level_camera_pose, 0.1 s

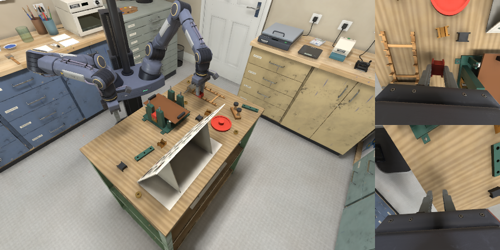R -332 665 649, 0 100 0, 49 0 -87, 24. L 96 660 861, 0 100 0, -68 0 -73, 28. Base. Camera 777, 3 74 67, 100 -4 0
R417666412500600500549500413024 L524665465500600500432500427028 B500500500

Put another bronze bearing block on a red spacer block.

L524659465500600500442501419019
